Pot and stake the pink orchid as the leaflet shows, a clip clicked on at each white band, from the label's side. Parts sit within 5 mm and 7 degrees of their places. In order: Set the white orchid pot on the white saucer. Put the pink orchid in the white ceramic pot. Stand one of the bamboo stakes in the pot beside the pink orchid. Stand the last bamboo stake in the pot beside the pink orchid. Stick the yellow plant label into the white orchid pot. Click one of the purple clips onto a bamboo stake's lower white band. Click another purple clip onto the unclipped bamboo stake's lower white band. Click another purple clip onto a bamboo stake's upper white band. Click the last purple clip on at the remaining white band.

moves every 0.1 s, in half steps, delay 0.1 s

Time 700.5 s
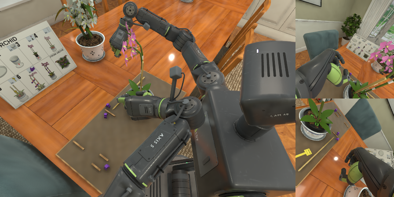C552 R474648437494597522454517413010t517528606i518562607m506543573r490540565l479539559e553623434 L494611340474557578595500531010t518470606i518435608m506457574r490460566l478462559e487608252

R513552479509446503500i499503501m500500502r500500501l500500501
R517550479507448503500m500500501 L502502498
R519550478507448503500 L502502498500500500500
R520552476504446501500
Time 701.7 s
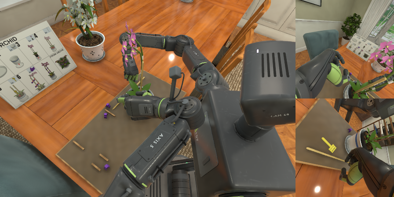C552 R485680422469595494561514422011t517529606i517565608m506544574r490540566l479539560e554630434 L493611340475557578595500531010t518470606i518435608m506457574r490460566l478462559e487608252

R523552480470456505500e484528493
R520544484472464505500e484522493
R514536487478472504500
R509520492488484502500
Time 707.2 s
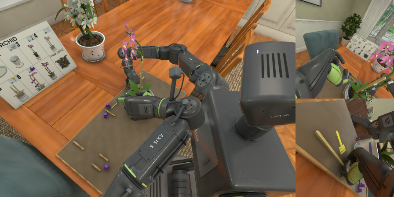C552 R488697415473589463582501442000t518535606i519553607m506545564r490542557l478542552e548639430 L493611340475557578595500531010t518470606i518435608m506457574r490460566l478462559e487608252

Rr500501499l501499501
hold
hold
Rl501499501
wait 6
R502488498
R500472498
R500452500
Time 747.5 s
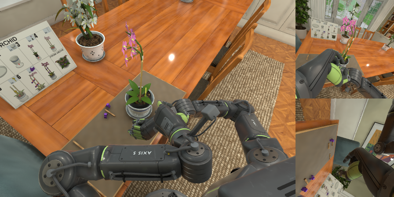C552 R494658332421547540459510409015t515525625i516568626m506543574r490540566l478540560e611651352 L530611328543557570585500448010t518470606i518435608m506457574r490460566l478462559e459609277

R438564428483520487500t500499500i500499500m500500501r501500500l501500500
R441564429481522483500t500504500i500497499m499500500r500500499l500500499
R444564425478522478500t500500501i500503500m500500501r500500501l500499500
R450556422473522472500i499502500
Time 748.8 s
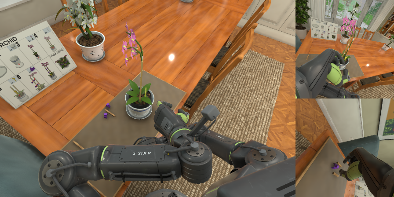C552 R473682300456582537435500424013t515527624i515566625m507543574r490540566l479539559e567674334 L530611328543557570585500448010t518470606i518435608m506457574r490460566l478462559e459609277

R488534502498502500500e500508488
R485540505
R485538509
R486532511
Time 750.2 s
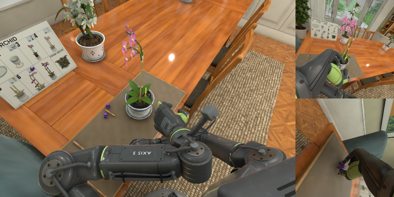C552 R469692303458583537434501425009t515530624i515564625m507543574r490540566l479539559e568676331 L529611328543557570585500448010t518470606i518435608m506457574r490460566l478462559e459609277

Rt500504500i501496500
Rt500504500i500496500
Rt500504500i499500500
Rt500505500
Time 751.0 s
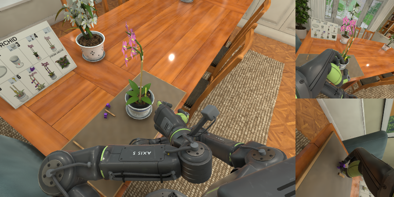C552 R469692303459583537434501425000t515536624i516559625m507543573r490540565l479539559e568676331 L529611328543557570585500448010t518470606i518435608m506457574r490460566l478462559e459609277

Rm500500497r500500497
Rm500500497r500500497l501500497
Rm500500497r500500497l500500498
R502504500
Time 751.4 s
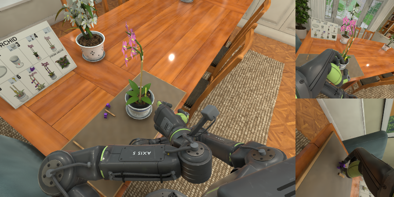C552 R469692303459583537434501425000t515537624i516559625m507544569r490540561l479539555e568676331 L529611328543557570585500448010t518470606i518435608m506457574r490460566l478462559e459609277

Rm500500497r500500497l500500498
hold
Rt501513495i502486495m500500497r500501498l500501498
Rt502516494i503484494m500500497
Rt502517494i503483494r499501499 Lt504499501i500497501m500500501
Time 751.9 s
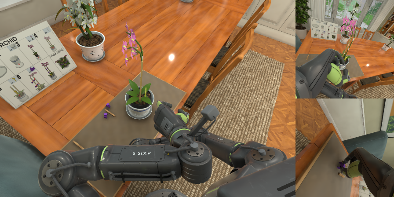C552 R469692303458583537434500425000t515537624i516559625m507544566r491540558l479539553e568676331 L529611328543557570585500448010t518470606i518435608m506457574r490460566l478462559e459609277

Rm500501498r499501499l500501499 Lt524486502i498481509m499500514r500501505l501500502
Lt542468495i499451507m497471546r498491535l500500514
Ri503482493r500501499l500501499 Lt543452482i504435493m497418544r494448554l493477541
Lt522445470i510444481m499398515r492404531l482435537
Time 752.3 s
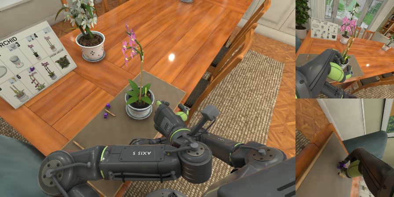C552 R469692303458583537434500425000t515537624i516559625m507545563r490541557l478541551e568676331 L529611328543557570585500448009t541459609i516414617m505455594r490462576l479462563e459609277

Lt499454470m501423486r495411501l482422513
Rr500502499 Lt487471479i506489491r498445478l487439486
Lt493489491i501501501m500493494r500481485l496475485
Lt496506505i494523519m499519511r500502501
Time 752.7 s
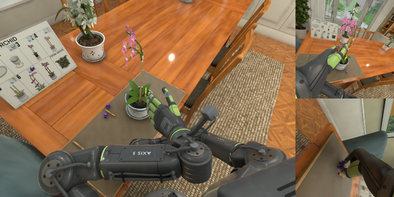C552 R469692303458583537434500425000t515537624i516559625m507545563r490542556l478542551e568676331 L529611328543557570585500448029t562400575i525358599m504353609r483364606l461386594e459609277

Lt494522513i491555529m499567516r502543519l502520512
Lt483536513i492580522m501596484r505588503l511561511
Lt472544503i497567508m503578457r507588465l517577482
Lt471538494i501538499m502537456r506554447l514557462
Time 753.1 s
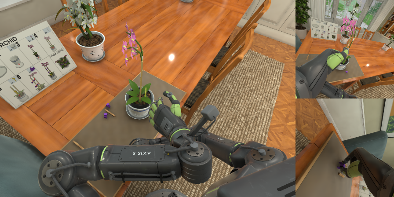C552 R469692303458583537434500425000t515537624i516559625m507545563r490543556l478542551e568676331 L529611328543557570585500448000t547423587i516424629m505438612r486427616l467422604e459609277

Lt481523494i501513498r503516462l509521464
Lt491511497i500503499m500502493l504503484
Lt498502499i500504499m500500495r500501496l501501494
R500494498t503519493i504480492 L503508508499494504500t497502499i500505499l500500496e509472503
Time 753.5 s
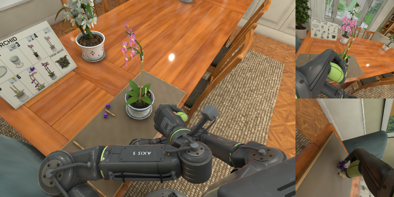C552 R469692303458583537434500425000t515537624i516559625m507545563r490543556l478542551e568676331 L529611328543557570585500448000t524453581i517447626m506456578r490460568l478462564e459609277

R502480498502500502500t503521491i504478490 L506520521498480513500e532438511
R509462503497504505500t502519493i503480492 L513530538502470522500e560416520
R522452510487508504500t502511496i499487495 L520532555507466529500e583412524
R540460519474516505500t502510497i498489496 L519518560519480527500e573420511
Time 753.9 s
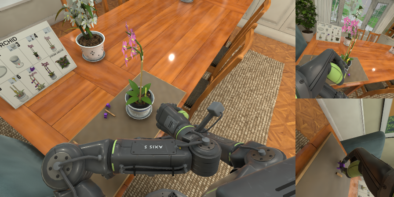C552 R469688303458583537433499426000t515537624i519558625m507545563r490543556l478542551e568675332 L530614333529560575591508459000t521455581i517452625m506456574r490460566l478462560e466599279

R552476527464524504500t504510497 L511496551532506519500e525442490
R554486531458528505500t503512496i501488496 L500478536534528508500
R552486531457530508500t503515495i502486495 L488474524532540498500e425514465
R551480534459532507500t502517494i503483494 L473478521525548490500e392558454
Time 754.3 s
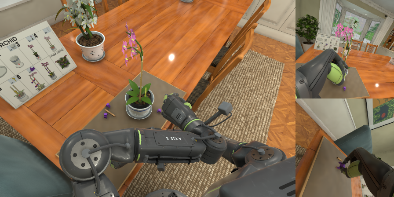C552 R480681308459588523423480439000t516536624i516558625m507545563r490543556l478542551e579678333 L533614345521548585588528463000t521455581i517452624m506456574r490460566l478462560e473588279

R549474538461532507500t503520492i504481492 L457486524518550485500e380592440
R546468541461534507500t503522491i504478490 L438500529510544478500e386612429
R543466539461534507500t503524490i503476489 L421520536499536474500e407604423
R542462541461534509500 L410538540487524472500e435568430
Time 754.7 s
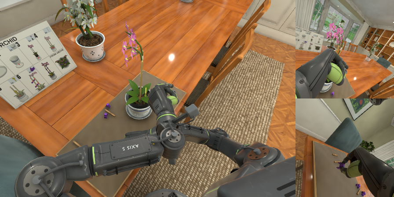C552 R490675315457590505413461469000t516537624i519558626m507545563r490543556l478542551e595681330 L526610351552533578575525439000t521455581i517452624m506456574r490460566l478462560e450607268

R540460544461536509500t504524490e521496492 L407550539479512471500e455530443
R537458546463536511500i502476489 L415556537475502474500e475504462
R537462548463538511500e509502494 L417564537470494477500e486492478
R533460551465538508500e509502494 L421562536468488479500e494482491
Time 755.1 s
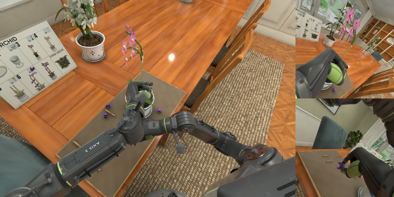C552 R498666324450586492413451506000t515537624i518558625m507545563r490543556l478542551e604683326 L507621360567532567571501429000t521455581i517452624m506456574r490460566l478462560e440617257

R531464551465536508500e501504494 L425566536466484482500e502480502
R530464554465538510500e493500497 L443562536469484485500e511482516
R530468554465538508500t505522491i504479491e487504498 L478556538476488488500e522490533
R530468556465540508500t505520492i504481492e480504502 L506542533484492493500e527494536
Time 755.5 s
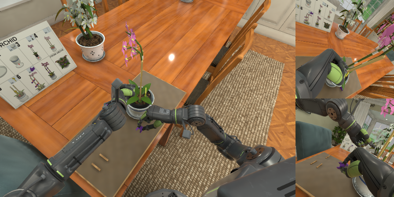C552 R505657335441579485423451542000t515537624i516558625m507545563r490543556l478542551e607684323 L492634368565538566576475439000t521455581i517452624m506456574r490460566l478462560e440616257

R528472556465540510500t504517494i503484494 L520524523e524496532
R526474556465540510500t503519493i502481492 L520512511
R524476557467540508500t502516494i499483493 L511504502500498500500
R523480559467540508500t503515495i502485494
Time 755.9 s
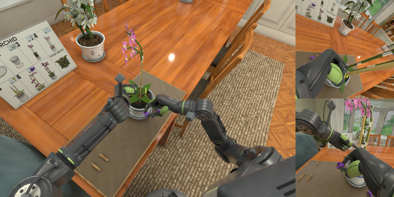C552 R511649348431570484444462573000t517537624i516558625m507545563r490543556l478542551e603686321 L495640374564541565577469444000t521455581i517452624m506456574r490460566l478462560e444617263

R523486559467540508500t502512496i502488496
R523490561469542508500t502510497i502490497
R523492561469542508500i502490496
R519496560469540508500t501512496i502488495
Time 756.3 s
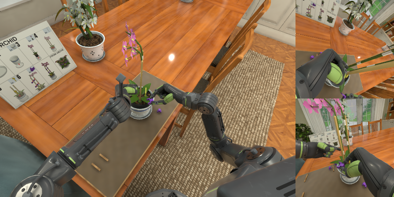C552 R515645362423563490471480594000t517536624i516558625m507545563r490543556l478542551e597686322 L495640374564541565577468445000t521455581i517452624m506456574r490460566l478462560e445617263

R508502557471540507500t500511496i501489496
R494506544479532506500t501512496i502488496
R475508519490516502500i502488496
R474506503t501510497i502489496
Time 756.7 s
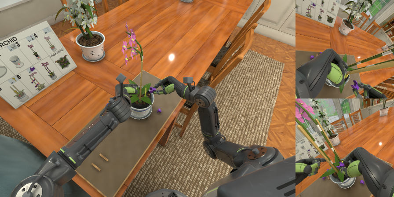C552 R517645374418557499499500600000t517536624i516558625m507545563r490543556l478542551e589685325 L495640374564541565577469445000t521455581i517452624m506456574r490460566l478462560e445617263

hold
hold
hold
hold
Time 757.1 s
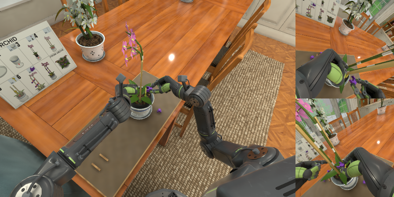C552 R514646375418558500501500600000t517536624i516558625m507545563r490543556l478542551e587685325 L495640374564541565577469445000t521455581i517452624m506456574r490460566l478462560e445617263

hold
R491500495506496499500
R483496495510494498500
R481494495512494498500
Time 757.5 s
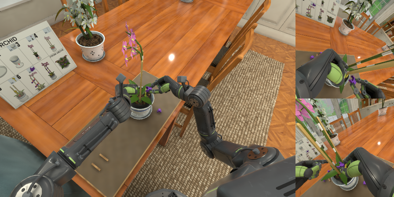C552 R513645375419558500499498600000t517536624i516558625m507545563r490543556l478542551e587685325 L495640374564541565577469445000t521455581i517452624m506456574r490460566l478462560e445617263

R485494497512494498500
R491498497
hold
hold
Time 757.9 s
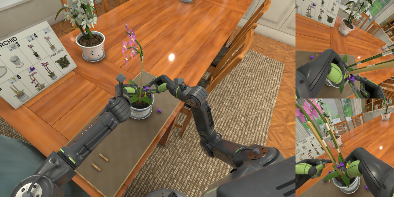C552 R510644375419559501496492600000t517536624i516558625m507545563r490543556l478542551e587684326 L495640374564541565577469445000t521455581i517452624m506456574r490460566l478462560e445617263

hold
Rt500511496
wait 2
R493502497500500498500 L508506497
R487502496 L514508498
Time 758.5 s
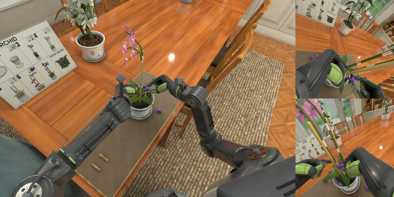C552 R510644375419559501496492600000t516536624i516558625m507545563r490543556l478542551e587684326 L495640374564541565577469445000t521455581i517452624m506456574r490460566l478462560e445617263

R485502497498502498500 L512508498
R485502497
R487500496
R489500496
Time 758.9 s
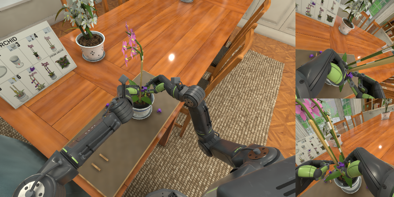C552 R507645375420560501496493600000t516536624i516558625m507545563r490543556l478542551e584683327 L497641374564541565577469445000t521455581i517452624m506456574r490460566l478462560e445618264

R491502497 L506500497
R493502497 L514500498
R493500497 L518500497
R491500497t500511497i502487496 L519502495i500499500
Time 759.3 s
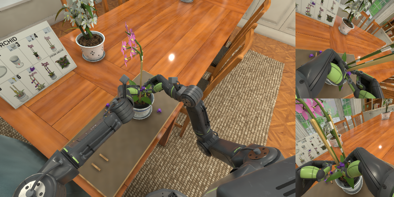C552 R506645375420560501497493600000t516536624i516558625m507545563r490543556l478542551e582683327 L498641374563541566577469445000t521455581i517451625m506456574r490460566l478462560e446618265

Rt501514495i503485494 L521504494
R491500495t501517494i503482493 L524506496i500501500
Rt502519493i504480492 L524506498i501505499
Rt502522492i504478491 L518506499i501507498
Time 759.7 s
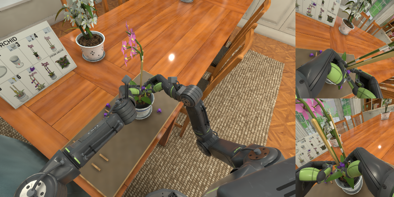C552 R505645375420561502497493600000t515536624i516558625m507545563r490543556l478542551e582683327 L499641373562541567578469446000t521455581i516445627m506456574r490460566l478462560e446619265

R493502495t502524490i504476489 L506508501
R495500493t501523490i502475488 L494508503i501509497
R499502494 L486506502i501509497
R501502496 L482502499i501508498e495484493
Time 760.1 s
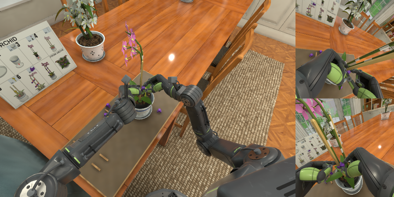C552 R505645375420560502497493600000t516537624i516558625m507545563r490543556l478542551e582683327 L498641374563541566578469445000t521455581i517447626m506456574r490460566l478462560e446619265

Rt501520492i503478490 L479500496i501508497e492484491
R503500495t500512496i501485494 L479500496i500502499e494488491
R501500496t499510497i500487495 L483502497i500498501e495488493
Rt500513496i500484494 L487502496i500498501
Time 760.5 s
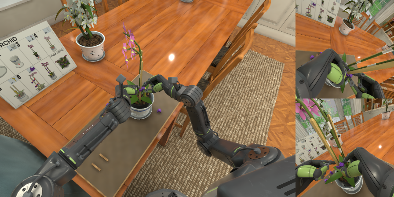C552 R506645374420560501496493600000t516537624i517558625m507545563r490543556l478542551e583683327 L494641374564541565577468445000t521455581i518456623m506456574r490460566l478462560e444618263

Rt502509497i502488496 L493500497i500499501
Li499498501
hold
hold
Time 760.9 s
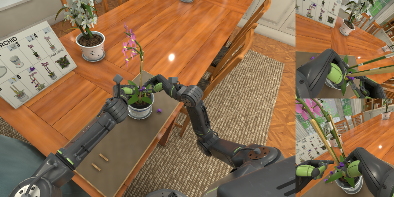C552 R506644374420560501496493600000t516536624i516558625m507545563r490543556l478542551e583683327 L492641374564541565577469445000t521455580i518453624m506456574r490460566l478462560e444618262

hold
hold
hold
L502502498
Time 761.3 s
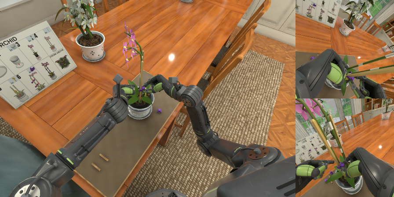C552 R506644374420560501496493600000t516536624i516558625m507545563r490543556l478542551e583683327 L492641374564541565577469445000t521455580i517452625m506456574r490460566l478462560e444618262

hold
hold
hold
Rt500507498i501492497
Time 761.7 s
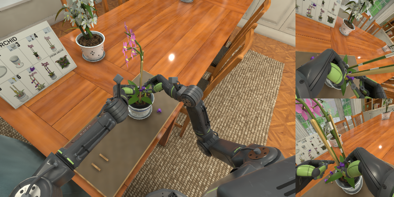C552 R506644374420560501496493600000t516536624i516558625m507545563r490543556l478542551e583683327 L493641374564541565577469445000t521455580i517452625m506456574r490460566l478462560e444618262

Rt500502499i500498499
Rt500499500i500501500
Rt500496500i499503500
Rt500494500i499505500m500500501
